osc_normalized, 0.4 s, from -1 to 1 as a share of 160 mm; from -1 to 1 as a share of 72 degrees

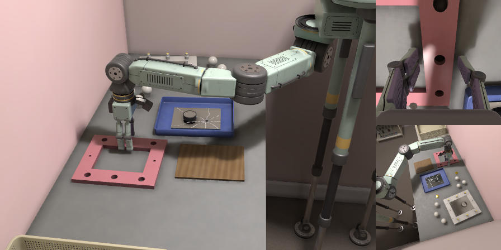R 788 279 30, 0 0 -100, 0 -100 0, 64. Base. Camera 433 1373 860, 12 -81 -57, -99 -14 -2

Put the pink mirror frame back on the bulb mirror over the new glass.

[0.005, -0.003, -0.050, 0.000, 0.000, 0.000, -0.07, 0.000, 0.000, 0.000]
